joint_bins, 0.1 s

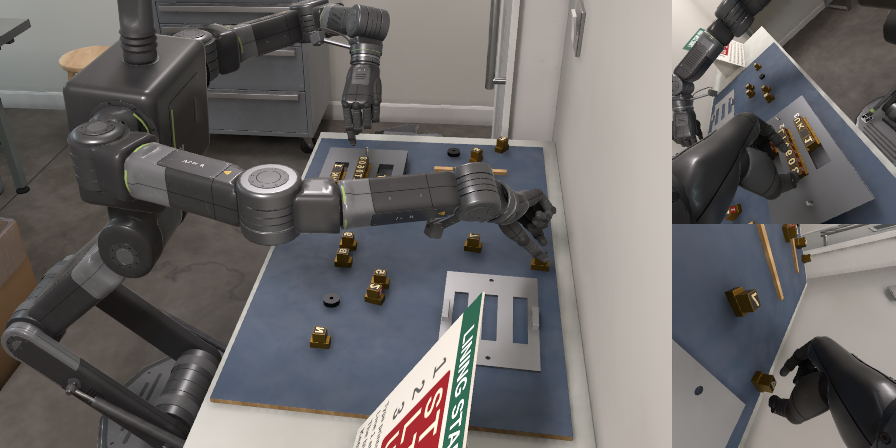R joints 94 22 -90 41 121 -44 -97, 762 -147 933, 65 -3 -76, 4 100 0, 18, tips 15 24 124, 16 69 126, 7 44 75, -10 40 66, -21 39 60. L joints 94 55 -74 113 114 -72 -32, 398 137 986, -1 0 -100, 0 100 0, 17, tips 15 -25 124, 15 -70 126, 7 -43 74, -10 -40 66, -22 -40 59. Torso joints 234. Base. Camera 639 -1217 1670, -18 82 -55, 98 18 -5

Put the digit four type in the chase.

126 127 129 127 128 128 126 48 128 128 128 128 128 128 128 128 128 128 128 128 128 128 128 128 128 128 128 128 128 128 44 128 128 128 128 128 128 128 128 128 128 128 128 128 128 128 128 128 128 128
